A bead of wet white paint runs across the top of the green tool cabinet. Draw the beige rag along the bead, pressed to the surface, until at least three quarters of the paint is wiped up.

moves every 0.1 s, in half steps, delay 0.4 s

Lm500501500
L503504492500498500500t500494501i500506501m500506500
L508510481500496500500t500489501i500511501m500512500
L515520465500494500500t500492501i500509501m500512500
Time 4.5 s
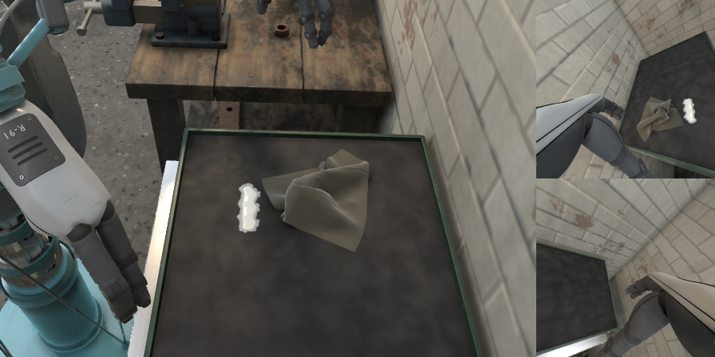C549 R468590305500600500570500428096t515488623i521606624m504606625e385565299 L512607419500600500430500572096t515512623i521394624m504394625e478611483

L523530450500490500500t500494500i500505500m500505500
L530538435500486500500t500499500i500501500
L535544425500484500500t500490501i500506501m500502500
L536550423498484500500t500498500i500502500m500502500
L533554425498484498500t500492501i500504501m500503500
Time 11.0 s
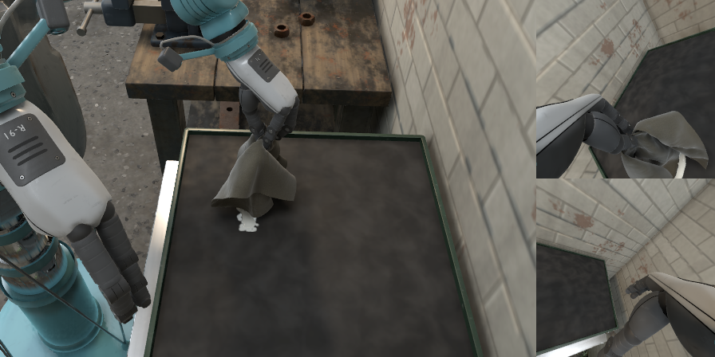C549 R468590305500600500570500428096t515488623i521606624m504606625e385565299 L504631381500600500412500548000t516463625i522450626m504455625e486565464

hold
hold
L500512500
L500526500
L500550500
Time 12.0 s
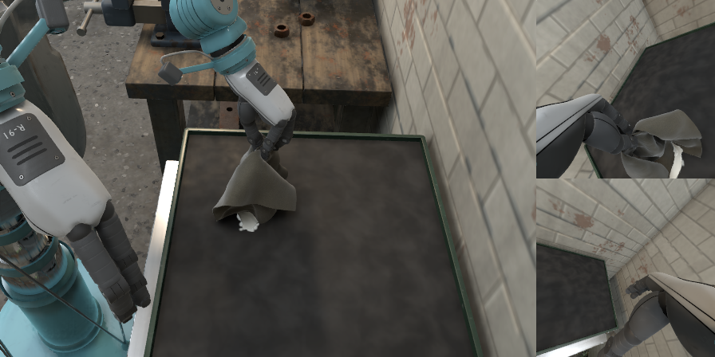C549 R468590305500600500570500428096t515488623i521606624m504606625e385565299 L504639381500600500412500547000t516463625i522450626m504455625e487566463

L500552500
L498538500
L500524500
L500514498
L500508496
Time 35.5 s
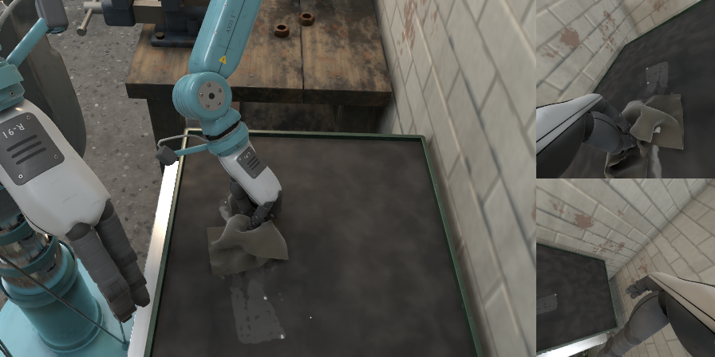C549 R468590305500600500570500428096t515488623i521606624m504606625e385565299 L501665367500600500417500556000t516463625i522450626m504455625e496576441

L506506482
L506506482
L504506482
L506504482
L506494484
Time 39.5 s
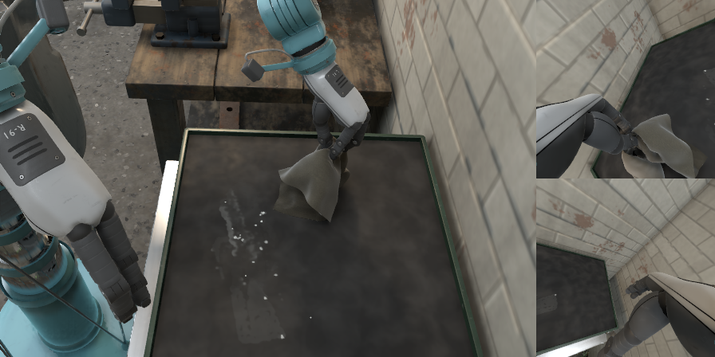C549 R468590305500600500570500428096t515488623i521606624m504606625e385565299 L531640383500600500417500556000t516463625i522450626m504455625e489572464

L500542500
L500528500
L500514500
hold
hold
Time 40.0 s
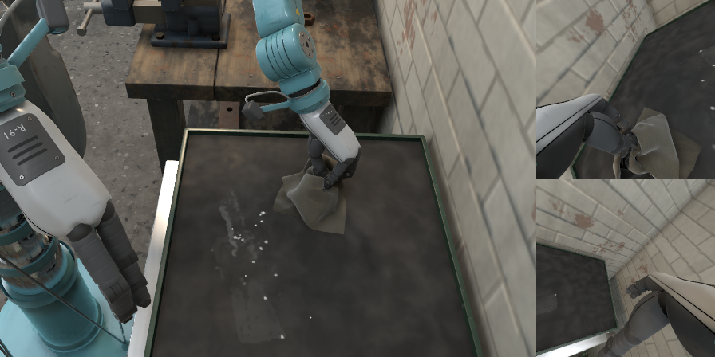C549 R468590305500600500570500428096t515488623i521606624m504606625e385565299 L531658383500600500417500556000t516463625i522450626m504455625e492576460

hold
hold
Lt503470487i497519491m501504496
L500498500t501493497i500494501m500485502
L500496500t499520500i500473501m500463503
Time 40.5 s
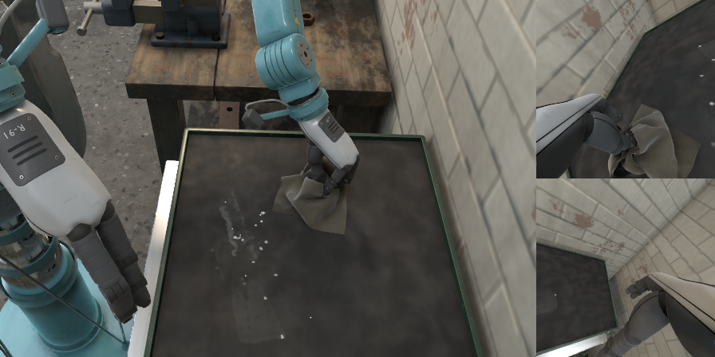C549 R468590305500600500570500428096t515488623i521606624m504606625e385565299 L531660383500600500417500556000t516463625i522450626m504455625e493577458

L500496500t500529500i500464500m500463502
L500494500t499534500i499470499m500475499
L500492500t500519499i499483498m500487498
L500482500
L500470500i500498499
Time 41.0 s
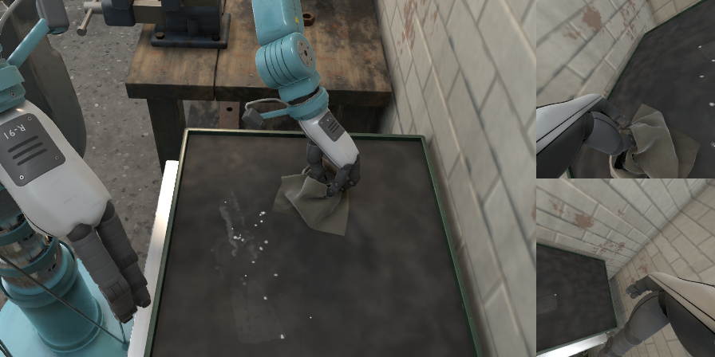C549 R468590305500600500570500428096t515488623i521606624m504606625e385565299 L531660383500600500417500556018t515468625i522437627m504433628e493577459

L498452502
L495438506
L487422511e482494538
L479412514
L472418517
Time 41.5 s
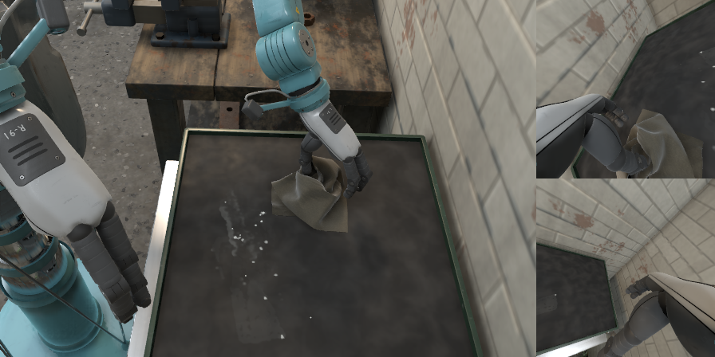C549 R468590305500600500570500428096t515488623i521606624m504606625e385565299 L531655383500600500417500556066t515494624i521413625m504413626e492576460

L472430519
L476450518
L481466512
L489482507
hold
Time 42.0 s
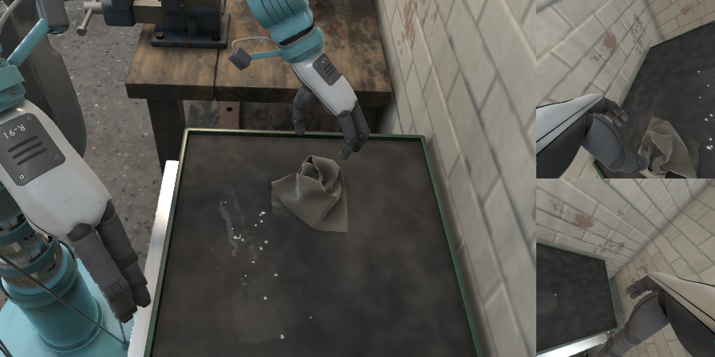C549 R468590305500600500570500428096t515488623i521606624m504606625e385565299 L526634386501600500417501556066t515494624i521413625m504413626e487574469

hold
hold
hold
hold
hold
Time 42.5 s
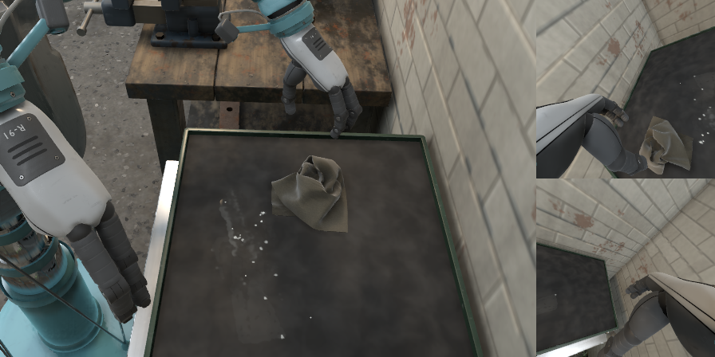C549 R468590305500600500570500428096t515488623i521606624m504606625e385565299 L522628388500600500417500556066t515494624i521413625m504413626e485576474

hold
hold
hold
hold
hold
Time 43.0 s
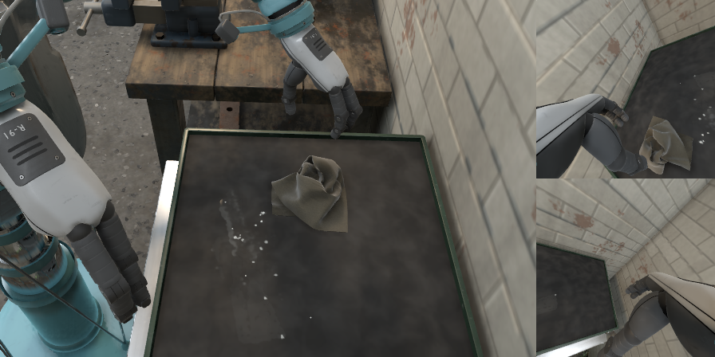C549 R468590305500600500570500428096t515488623i521606624m504606625e385565299 L522628388500600500417500556066t515494624i521413625m504413626e485576474

hold
hold
hold
hold
hold
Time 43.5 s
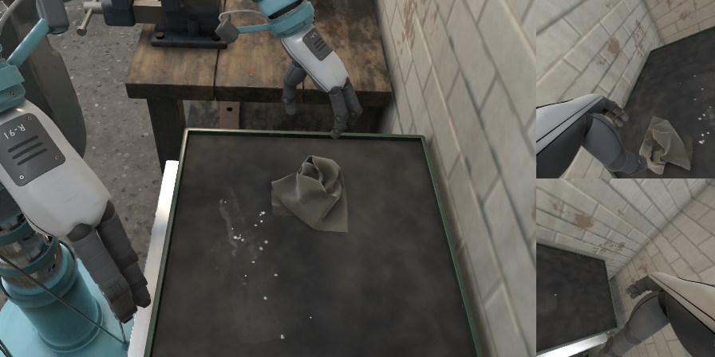C549 R468590305500600500570500428096t515488623i521606624m504606625e385565299 L522628388500600500417500556066t515494624i521413625m504413626e485576474

hold
hold
hold
hold
hold
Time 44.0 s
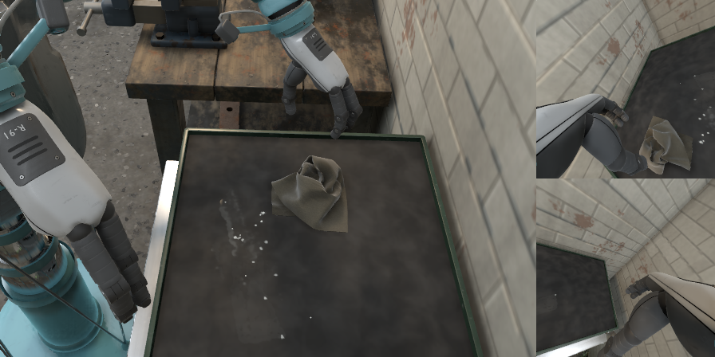C549 R468590305500600500570500428096t515488623i521606624m504606625e385565299 L522628388500600500417500556066t515494624i521413625m504413626e485576474

done
